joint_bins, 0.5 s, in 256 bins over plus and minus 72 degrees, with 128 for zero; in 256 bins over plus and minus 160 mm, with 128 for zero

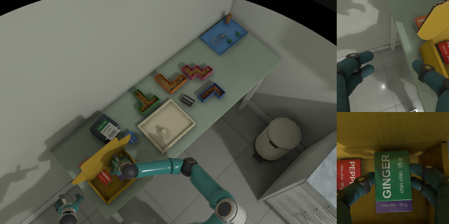R joints 66 25 -41 90 30 -94 145, 591 -58 73, 48 0 -88, -1 -100 0, 47, tips 0 -33 146, 12 32 147, -12 32 147. L joints 54 48 -19 104 50 -86 111, 596 225 153, 55 -19 -82, -33 -94 0, 58, tips 0 39 146, 12 -37 147, -12 -37 147. Torso joints 462. Base. Camera 162 94 1714, 26 -31 -91, -68 -73 5

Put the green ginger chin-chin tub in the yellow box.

126 128 125 125 127 133 129 96 128 119 130 128 135 129 128 135 129 128 128 128 128 128 128 128 119 128 128 128 128 128 128 128 128 128 129 128 128 128
